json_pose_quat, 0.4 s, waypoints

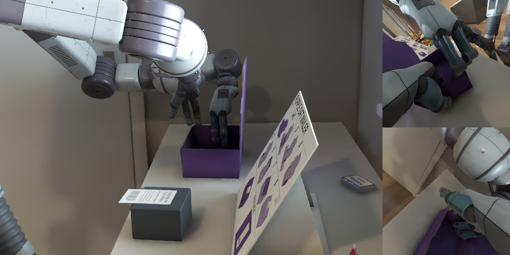R 531 303 93, 18 -16 -97, -3 99 -17, 0, tips 83 117 98, 33 100 130, 6 105 137. L 609 360 37, 0 -3 -100, 7 100 -3, 5, tips 22 -45 152, 30 -70 155, 5 -71 156. Base. Camera 671 -1273 543, -9 96 -27, 100 8 -4
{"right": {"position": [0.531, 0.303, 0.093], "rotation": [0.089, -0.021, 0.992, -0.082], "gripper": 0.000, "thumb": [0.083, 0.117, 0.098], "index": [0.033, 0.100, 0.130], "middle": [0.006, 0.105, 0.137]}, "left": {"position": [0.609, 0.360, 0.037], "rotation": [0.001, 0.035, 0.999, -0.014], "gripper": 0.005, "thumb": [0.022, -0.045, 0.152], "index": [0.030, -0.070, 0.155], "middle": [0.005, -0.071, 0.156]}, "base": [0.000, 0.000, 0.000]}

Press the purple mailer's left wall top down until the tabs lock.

{"right": {"position": [0.529, 0.298, 0.073], "rotation": [0.089, -0.024, 0.990, -0.107], "thumb": [0.084, 0.118, 0.098], "index": [0.033, 0.101, 0.130]}, "left": {"rotation": [0.001, 0.035, 0.999, -0.015], "gripper": 0.000, "thumb": [0.022, -0.055, 0.149], "index": [0.030, -0.064, 0.153], "middle": [0.005, -0.068, 0.154]}}
